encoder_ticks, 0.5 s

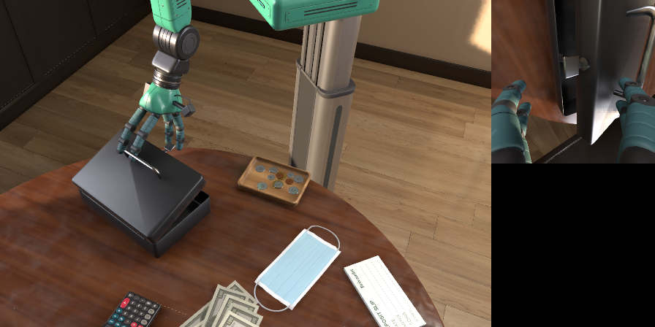R joints -31 61 123 0 -29 0, 480 248 100, 38 22 -90, 77 46 44, 126, tips 18 -74 147, 18 72 148, -18 74 147, -18 -74 147. Torso joints 931. Camera 556 1055 821, -25 -67 -70, -94 35 0
1699,2738,3444,2053,1716,2043,126,18,-74,147,18,72,148,-18,74,147,-18,-74,147,931

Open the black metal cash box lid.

1700,2724,3430,2053,1743,2043,112,18,-62,147,18,62,146,-18,62,147,-18,-62,147,931
